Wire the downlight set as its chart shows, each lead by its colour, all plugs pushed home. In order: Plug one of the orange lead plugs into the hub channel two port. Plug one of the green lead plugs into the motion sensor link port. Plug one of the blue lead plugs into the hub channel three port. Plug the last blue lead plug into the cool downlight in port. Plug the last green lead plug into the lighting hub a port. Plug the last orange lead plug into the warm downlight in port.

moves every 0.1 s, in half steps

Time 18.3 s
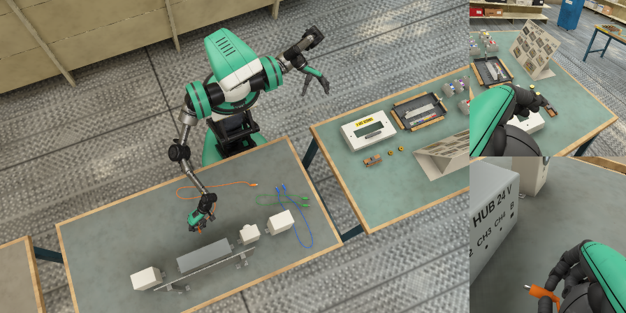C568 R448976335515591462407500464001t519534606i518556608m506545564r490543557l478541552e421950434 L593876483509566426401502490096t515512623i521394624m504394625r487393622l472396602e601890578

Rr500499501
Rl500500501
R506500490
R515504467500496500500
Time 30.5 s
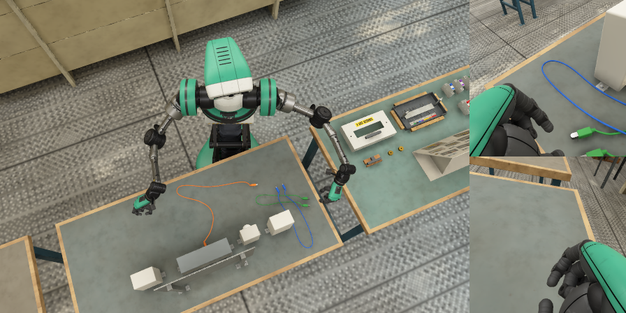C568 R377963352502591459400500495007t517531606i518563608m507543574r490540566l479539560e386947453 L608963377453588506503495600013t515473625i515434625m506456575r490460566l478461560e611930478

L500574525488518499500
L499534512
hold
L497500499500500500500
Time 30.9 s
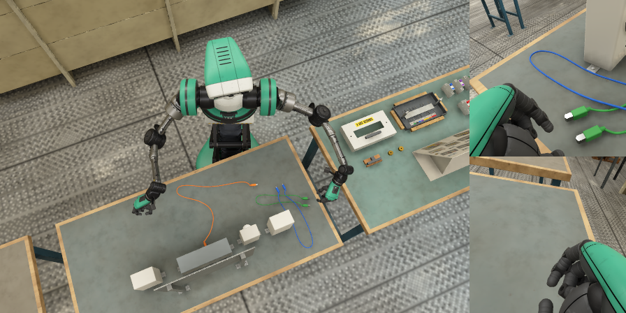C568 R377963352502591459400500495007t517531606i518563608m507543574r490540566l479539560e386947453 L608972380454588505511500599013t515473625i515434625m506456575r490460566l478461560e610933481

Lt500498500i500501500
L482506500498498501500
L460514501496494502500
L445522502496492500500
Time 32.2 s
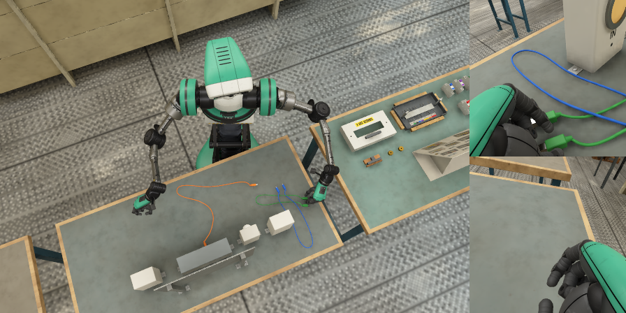C568 R377963352502591459400500495007t517531606i518563608m507543574r490540566l479539560e386947453 L594980380453588499505504600011t515471625i516435625m506456575r490460566l478461560e610935488

L504508503
L504512503500498500500
L505512502
L503510501
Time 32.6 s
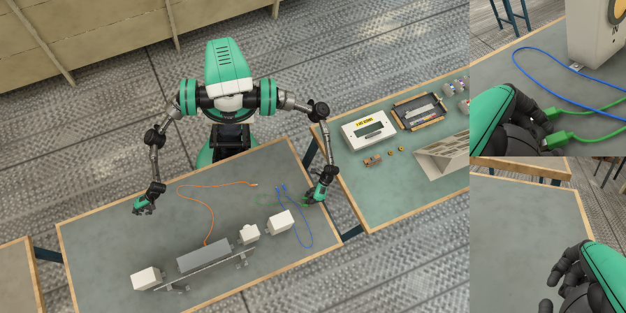C568 R377963352502591459400500495007t517531606i518563608m507543574r490540566l479539560e386947453 L595982380453588498504504600011t516471625i516435625m506456575r490460566l478461560e610936488

L501506502
hold
Lt499495499i500503500
Lt499494500i500504500
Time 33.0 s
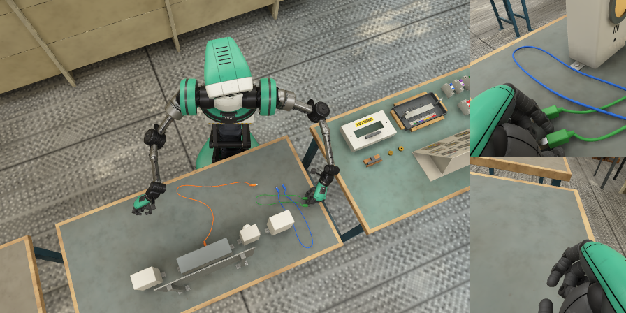C568 R377963352502591459400500495007t517531606i518563608m507543574r490540566l479539560e387947453 L595982380453588498504504600008t517470625i516436625m506456575r490460566l478461560e610936488

Li500505500
Lt498495500i500505500
Lt498494499i500505500
Lt498493499
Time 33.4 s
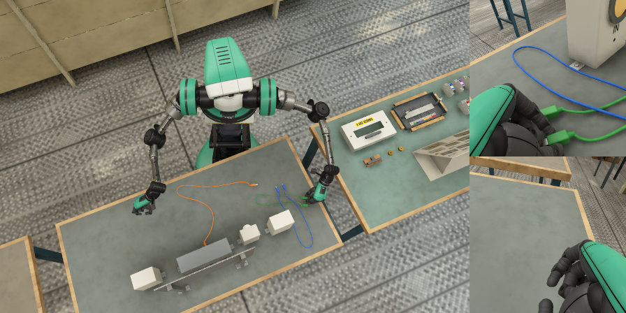C568 R377963352502591459400500495007t517531606i518563608m507543574r490540566l479539560e387947453 L595982380453588498504504600002t517466625i516441626m506456575r490460566l478461560e610936488

Lt499490497i501508497m500500499r500500499l501500499
Lt500481493i503518493m500500497r500500497l501500497
Lt501471487i505527487
Lm500500497r500500497l501500497
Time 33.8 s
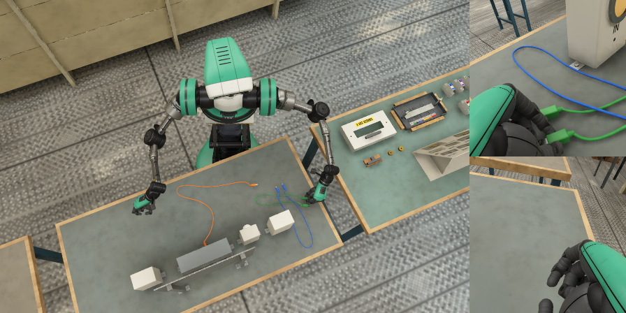C568 R377963352502591459400500495007t517531606i518563608m507543574r490540566l479539560e386947453 L595983380453588498504504600000t517463625i516442625m507456572r490460564l479461557e610936488

Lt501472487i505528486m500500497r500500497l501500497
Lm500500497r500500497
Lm500500497r500500497l500500498
hold
Lm500500497r500499497l500500498
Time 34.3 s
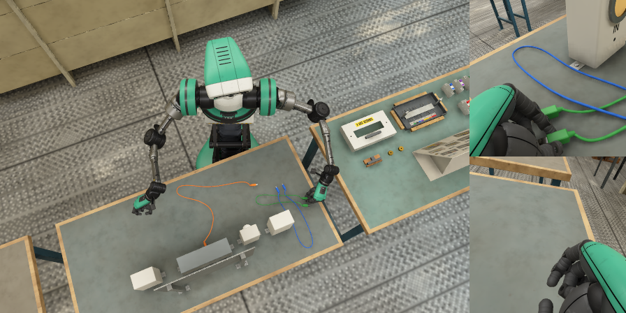C568 R377963352502591459400500495007t517531606i518563608m507543574r490540566l479539560e386947453 L595983380453588498504504600000t517463624i517442626m507456568r490460560l479461554e610936488

L500500500
L500492500m500500497l500499498
L500480500t502473488i504527487m500500497r500499498
L500466500t501482493i502519492
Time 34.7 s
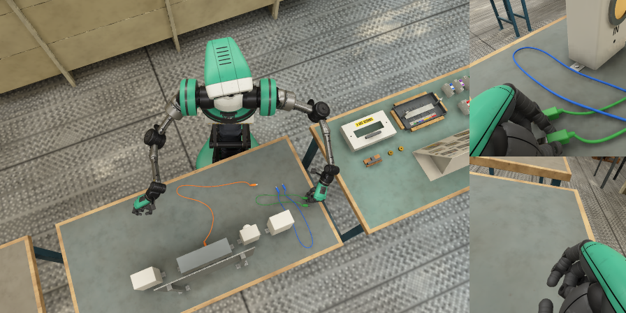C568 R377963352502591459400500495007t517531606i518563608m507543574r490540566l479539560e386947453 L595981380453588498504504600000t516463624i517441626m507456564r490459557l479460552e610935488

L500458500t501488496i501514495m500499498r500499499l500499499
L498456501r499498499
L498462501l500499499e509476500
L500478500
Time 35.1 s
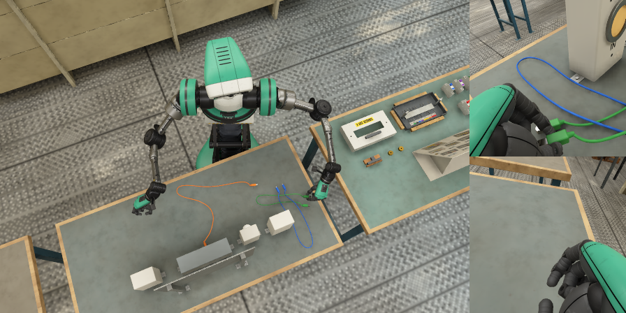C568 R377963352502591459400500495007t517531606i518563608m507543574r490540566l479539560e386947453 L595973380453588498504504600001t516464625i516442625m507455563r490457556l478459551e612931489

hold
L500498500
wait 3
Rt501497504i499504505 L500500500
Rt501487513i498515514
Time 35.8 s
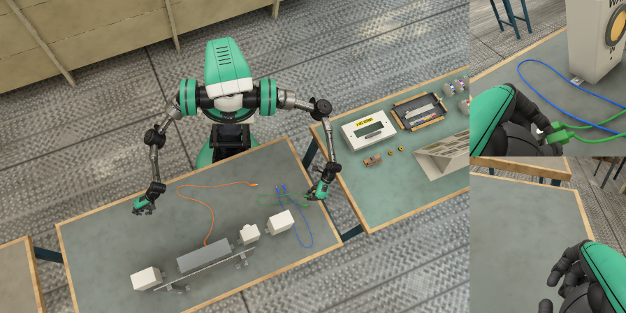C568 R377963352502591459400500495008t517531607i517564610m507544574r490540566l479539560e386947453 L595972380453588499504504600001t516464625i516442625m507455563r490457556l478458551e612930489

Rt500472518i497531516
Rt499464512i499534509
Ri500521501
Rt498486499i501511498
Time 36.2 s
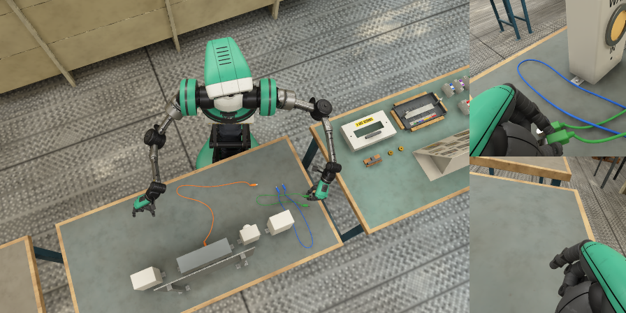C568 R377963352502591459400500495063t517495624i515601625m506544574r490540566l479539560e386947453 L595972380453588499504504600001t516464625i516442625m507455563r490457556l478458551e612930489

Rt498493499
hold
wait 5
Lt502486495
hold
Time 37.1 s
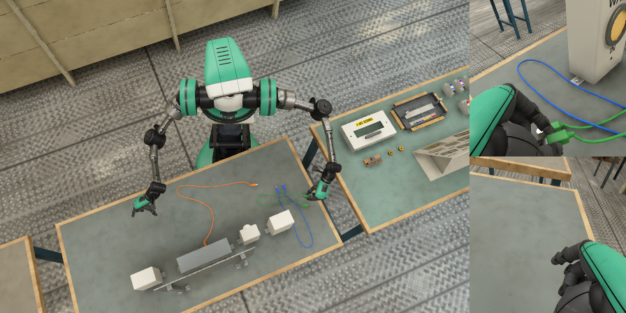C568 R377963352502591459400500495072t515488623i515606624m506544574r490540566l479539560e386947453 L595972380453588499504504600001t517464625i516442625m507455563r490457556l478458551e612930489

hold
hold
hold
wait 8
R539494509496494493500t500509502i500491502 L454492504488504495500
